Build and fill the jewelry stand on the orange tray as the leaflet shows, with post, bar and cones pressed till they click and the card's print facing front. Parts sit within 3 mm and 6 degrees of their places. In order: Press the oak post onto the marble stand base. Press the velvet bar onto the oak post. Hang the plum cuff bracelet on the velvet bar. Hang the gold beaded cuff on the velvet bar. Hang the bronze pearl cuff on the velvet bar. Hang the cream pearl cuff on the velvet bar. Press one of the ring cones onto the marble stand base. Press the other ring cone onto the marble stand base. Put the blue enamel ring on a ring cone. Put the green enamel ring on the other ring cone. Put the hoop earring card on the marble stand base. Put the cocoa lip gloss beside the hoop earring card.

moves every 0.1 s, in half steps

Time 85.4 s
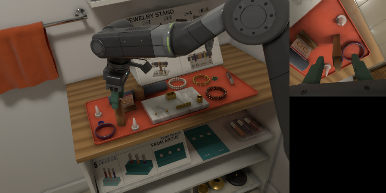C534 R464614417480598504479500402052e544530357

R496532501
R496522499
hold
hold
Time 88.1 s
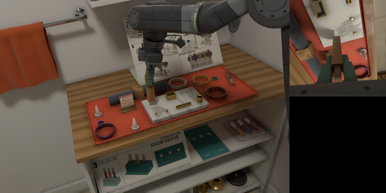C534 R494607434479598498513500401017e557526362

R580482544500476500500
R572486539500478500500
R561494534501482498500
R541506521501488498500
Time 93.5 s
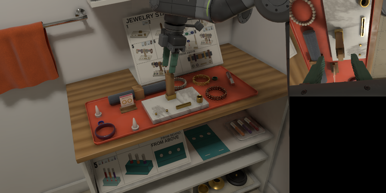C534 R510602445481598494530500404050e563526367

R439466533
R420508535
R418544535
R427562532
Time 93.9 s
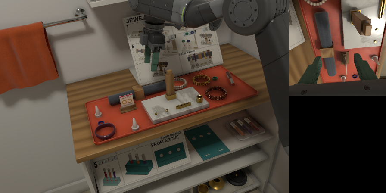C534 R492604454481598494530500405062e552534376

R437570528
R445570521501500503500
R462562513
R477550505
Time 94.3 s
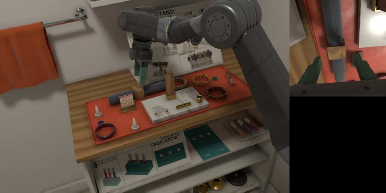C534 R482619459481598494530500405062e542544384

R489528501
R499508497
hold
hold
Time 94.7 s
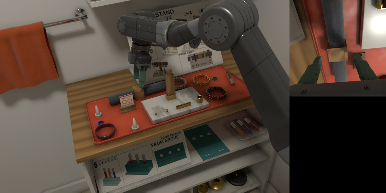C534 R481621459480598494530500404062e541545385

R497518497
R493538496500498500500
R493544496
R493540496
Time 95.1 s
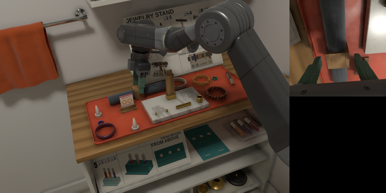C534 R479629458481598494531500405062e539547386

R495534494499500502500
R497524495
R499510497
hold
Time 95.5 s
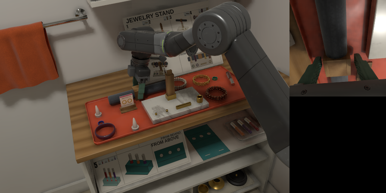C534 R478634458480598494531500405062e538548387

hold
R503498499
R503498499500500500472
hold
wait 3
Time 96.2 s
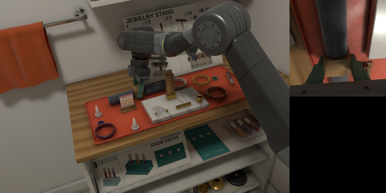C534 R478634458480598494531500405043e538548387

hold
hold
hold
R504468495
R508434488
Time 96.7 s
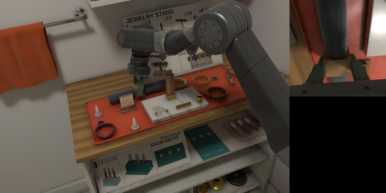C534 R479632458480598493531500405044e539547386

R515412478
R522406469
R528404465
R530406463
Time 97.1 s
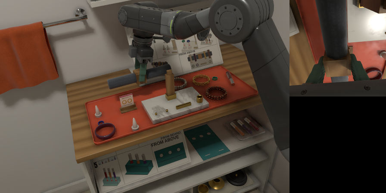C534 R484609451480598494530500405044e545538378

R536410465
R547416471
R569436482
R584460493
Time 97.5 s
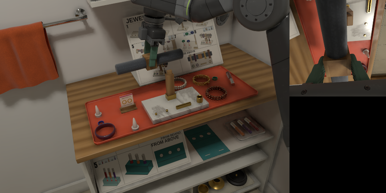C534 R494595446480598494531500405044e555530370

R584482493
R575498488
R550512488
R525520493
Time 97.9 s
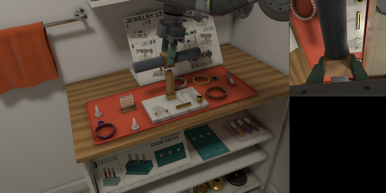C534 R509595444480598494531500405044e564525365

R509518497
hold
R503500497
hold
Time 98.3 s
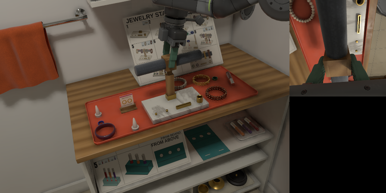C534 R510597443480598493531500405044e564525365

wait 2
R501500498
R501502498
R501506498
R501508498
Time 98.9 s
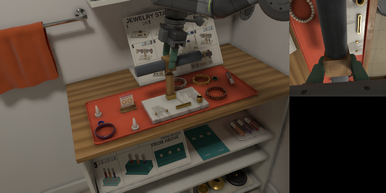C534 R510598443480598494531500405044e564525365

R501508498
R503508499
R503508499
R501508498
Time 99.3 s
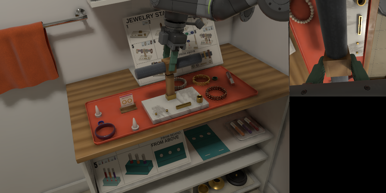C534 R510600443480598494531500405044e564525366

R501506498
R503508499
R503506499
hold
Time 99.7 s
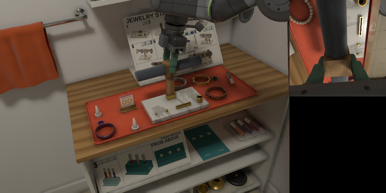C534 R510602443480598493531500405044e563525366

R501498498
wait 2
R501504498
R501512498
R503516499
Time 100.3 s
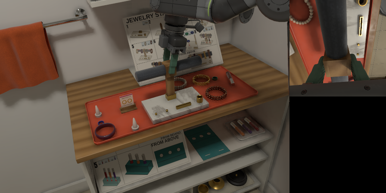C534 R510602443480598494531500405044e563525366

R501520498
R501520498
hold
R501512498
R501504498
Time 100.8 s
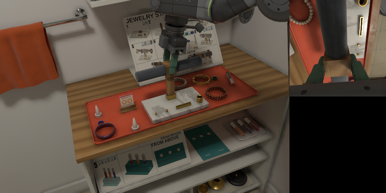C534 R510603443480598494531500405044e563525366

R501496498
R501492498
R501490498
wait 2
R501494498500500500524
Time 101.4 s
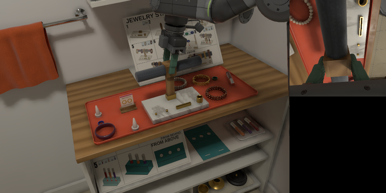C534 R510603443480598493531500405044e563525366

R501498498
hold
hold
hold
hold
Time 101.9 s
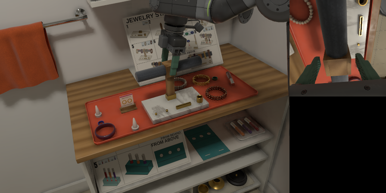C534 R510603443480598493531500405068e563525366

hold
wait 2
R508462500500500500513
R511430497502502501500
R493428468503512505500
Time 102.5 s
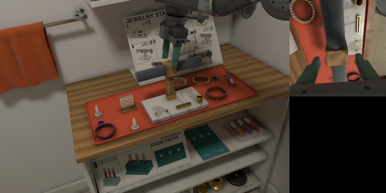C534 R511593443479598495529501404068e565524365

R465444439501522511500
R449466423500526515500
R440488418500528515500
R435504419502528515500
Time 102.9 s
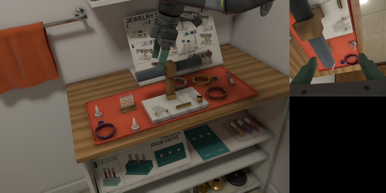C534 R498588426469595500508503400081e569520352

R432514422502528515500
R429530432500528515500
R428542442502528515500
R428554454502528515500
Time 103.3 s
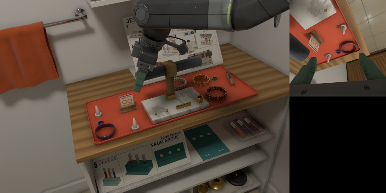C534 R482595412460591510486504401081e570518344

R430562463502528515500
R429570471502528515500
R431574478502526515500
R435572481502526515500
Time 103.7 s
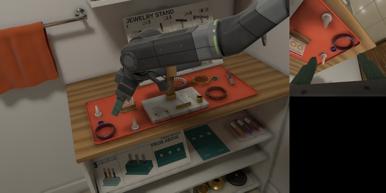C534 R466611406454586520465502406081e562520344

R440568485500524515500
R454558494501518511500
R466546502502510507500
R482526503
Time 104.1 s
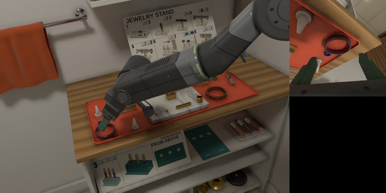C534 R457622405451583526454500411081e551524346

hold
hold
hold
hold
R501500503
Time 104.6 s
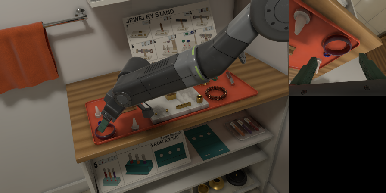C534 R456623405450583526454500411081e550525346

hold
hold
hold
R492518506500502500500
R480536510
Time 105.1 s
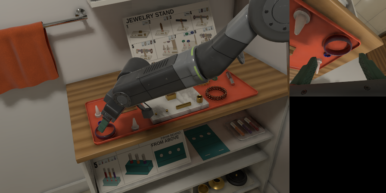C534 R455624406450583526454500411081e548525347

R476544511
R477540512
R482532511
R487524507
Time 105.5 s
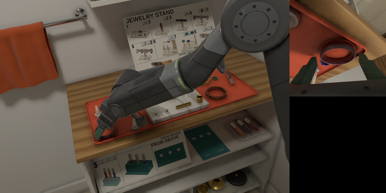C534 R450634408451583526454500411081e540530351

R495512503
hold
hold
R502498501500500500483
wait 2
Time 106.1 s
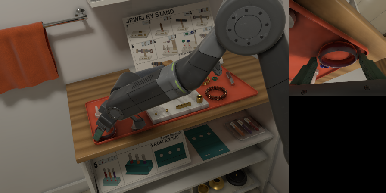C534 R449635409451583526454500411081e539531351

hold
hold
R501500498
hold
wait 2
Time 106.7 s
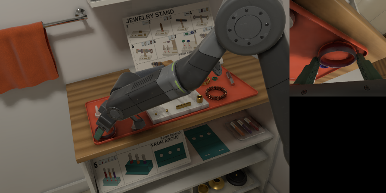C534 R449635409451583526453500411072e539531351

R505480504502500492500
R508460507507502485500
R513460511511504478500
R518470516515504471500
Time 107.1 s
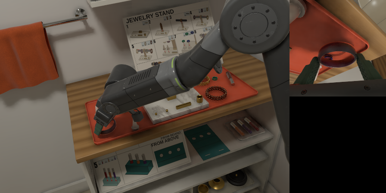C534 R450629410460586531453509412072e540530350

R521476521517504467500
R521478521517506466500
R523478522517506466500
R523478522517506467500
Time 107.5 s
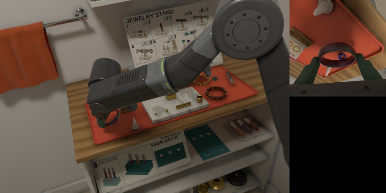C534 R454625414481589541455529416072e536532349

R524478522515506467500
R523476522515504465500
R523476522517504466500
R523476522517504467500
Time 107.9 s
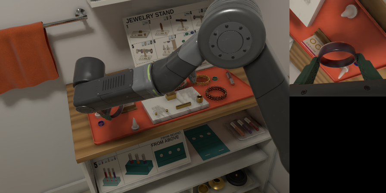C534 R460619420509584553463552423072e530536350

R523476522517506467500
R523476522517506466500
R523476522517504466500
R523474522517504467500
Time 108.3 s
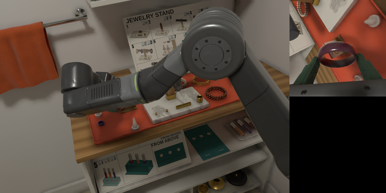C534 R464614424532572562477569432072e524541351

R523472520517506467500
R523472522517506467500
R523474522517504466500
R523474520517504466500
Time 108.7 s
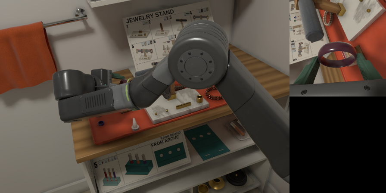C534 R469608429550554568494581441072e518547353

R521474519517506467500
R521474519516506469500
R524480516512504474500
R527486513508502482500
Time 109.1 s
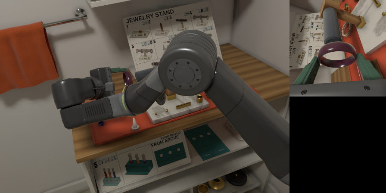C534 R474603433563533571511586450072e515552357

R521492507505500491500
R510496503501500496500
R504498501501500498500
hold
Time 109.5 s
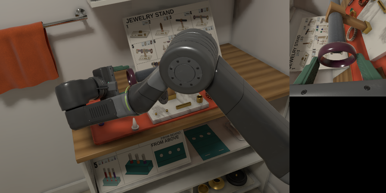C534 R476602434564528571515586452072e515551357

hold
hold
R522500505
R541500511
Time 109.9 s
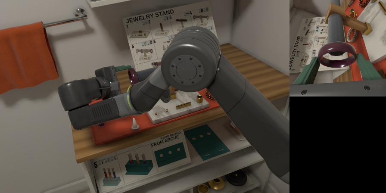C534 R479602435564528571515586452072e516550357

R552500516
R552500516
R552500516
R552500514499500502500
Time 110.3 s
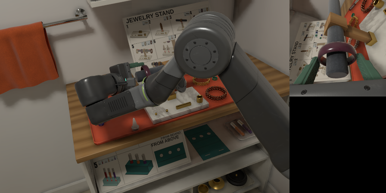C534 R490603439564528571515587452072e523545359

R548502513
R543504511
R525508508
R511510504
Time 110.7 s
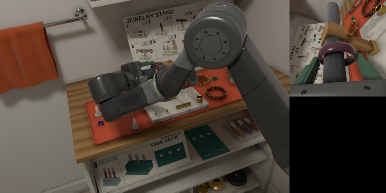C534 R498604441564529571515586452072e528541360

R503508499
R503504499
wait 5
R501500498
hold
hold
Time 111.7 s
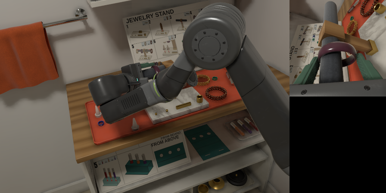C534 R498605441564528571515587452072e527541360

hold
R503498499500500500521
hold
hold
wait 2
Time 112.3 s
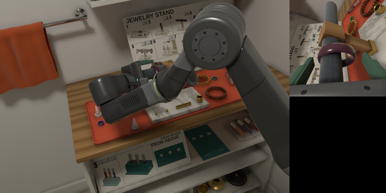C534 R498605441564528571515586452093e527541360

hold
hold
hold
hold
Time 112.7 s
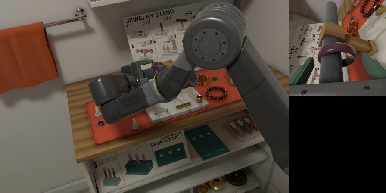C534 R498605441564528571515586452093e527541360

R481490475
R463482451499500502500
R480478437498500508500
R514480437493502517500
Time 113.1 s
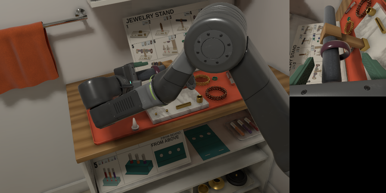C534 R493602430563532571511586451093e527540355

R556490457488504524500
R590504482487504527500
R604510497487504527500
R604512501487504529500
